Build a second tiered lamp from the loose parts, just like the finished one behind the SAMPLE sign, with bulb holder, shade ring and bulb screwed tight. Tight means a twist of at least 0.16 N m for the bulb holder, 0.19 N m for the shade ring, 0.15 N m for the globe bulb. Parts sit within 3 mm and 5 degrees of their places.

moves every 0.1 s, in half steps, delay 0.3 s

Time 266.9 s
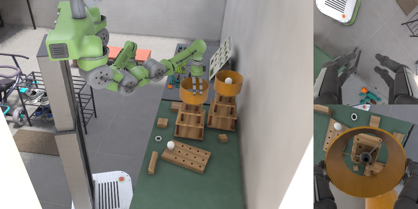C536 R560719596500600500495500600126t519407633i518594634m482594634r482407634e497666551 L464762681499600500447500585044t518530646i518470647m482470647r482530647e427718616

R495458483t500497498 L579546390e498514471
R491464455500506500500 L568542379
R488476422500512500500t500499499 L560540373
R485488390500522500500 L550538369499498498500
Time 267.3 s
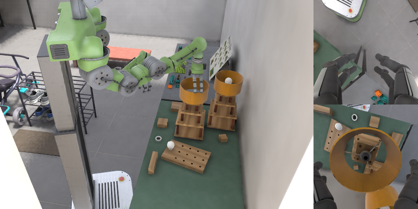C536 R560713595500600500495500600126t519400628i518602629m482602629r482398629e497662550 L485774664499600500446500584044t518530646i518470647m482470647r482530647e429722611

R483498368499530502500 L545534365
R481506358499534502500 L538530362
R480512356499536502500 L535528359
R474520358499536502500e460522424 L529524359
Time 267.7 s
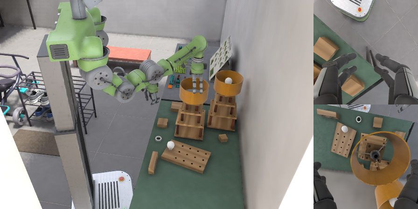C536 R558709578501600501507499600126t519399627i518602629m482602629r482398629e492668538 L497782638499600501446499584044t518530646i518470647m482470647r482530647e427725606

R470526359497534503500 L522518359
R467532362497534503500 L514514357
R465538362499536502500 L506508359498498499500
R462544365499536502500 L501506373
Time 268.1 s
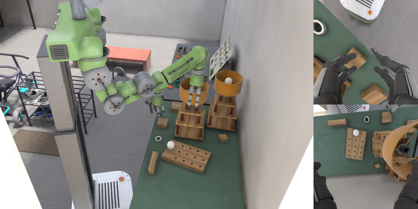C536 R553713546501600501534499594126t519399627i518602629m482602629r482398629e482674522 L505789606499600501445498584044t518530646i518470647m482470647r482530647e428726603

R459548368499536502500 L501504392
R456552373497536503500e455552457 L502502425e514498490
R453556376496536501500e458560460 L500500454e510494491
R449556377498534501500e457558464 L498500480e505496496
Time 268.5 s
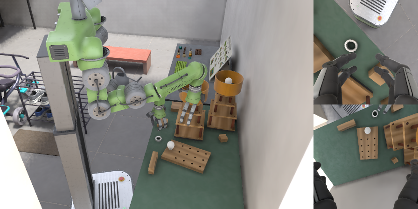C536 R545721518501600501556499583126t519399627i518602629m482602629r482398629e472683510 L506790580499600501445498583044t518530646i518470647m482470647r482530647e432726599

R442554377499534502500 L498498494498500499500e502500499
R439552380499536502500
R433550382498536501500e452528478
R428546383498536501500e453526482 Le502496499
